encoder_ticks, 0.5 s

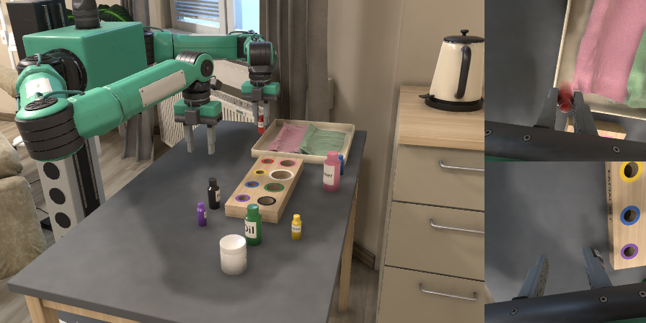R joints 88 51 -81 121 -87 97 -19, 485 -207 932, 0 1 -100, 100 -1 0, 46. L joints 85 32 -82 104 87 -96 -19, 557 106 905, 0 0 -100, 100 0 0, 20. Torso joints 539. Base. Camera 916 -1163 1355, -29 87 -41, 95 30 -4
3054,2625,1128,3426,1058,3148,1830,46,3021,2418,1117,3236,3043,950,1836,20,539,0,0,2048

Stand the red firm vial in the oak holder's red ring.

3053,2627,1127,3422,1060,3148,1825,46,3021,2414,1116,3232,3042,950,1836,15,539,20,-53,2048
